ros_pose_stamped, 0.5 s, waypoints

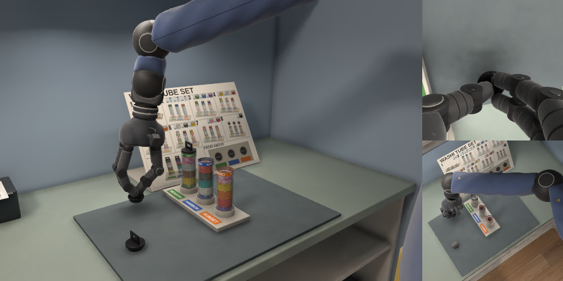R 898 77 65, 0 17 -99, 0 99 17, 0, tips 0 -10 176, 15 9 177, -15 10 177. Base. Camera 80 304 442, 84 -45 -29, -47 -88 1
pose: {position: {x: 0.8982, y: 0.0770, z: 0.0653}, orientation: {x: 0.000, y: -0.996, z: -0.084, w: 0.001}}
gripper: {position: 0.0000}
thumb: {thumb_x: 0.0000, thumb_y: -0.0100, thumb_z: 0.1756}
index: {index_x: 0.0152, index_y: 0.0093, index_z: 0.1775}
middle: {middle_x: -0.0152, middle_y: 0.0096, middle_z: 0.1774}
base: {forward: 0.0000, left: 0.0000, turn_left: 0.000}

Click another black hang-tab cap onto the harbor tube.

pose: {position: {x: 0.8470, y: -0.0381, z: 0.1850}, orientation: {x: 0.054, y: -0.998, z: -0.024, w: 0.002}}
thumb: {thumb_x: 0.0000, thumb_y: 0.0027, thumb_z: 0.1695}
index: {index_x: 0.0152, index_y: -0.0009, index_z: 0.1732}
middle: {middle_x: -0.0152, middle_y: -0.0006, middle_z: 0.1732}
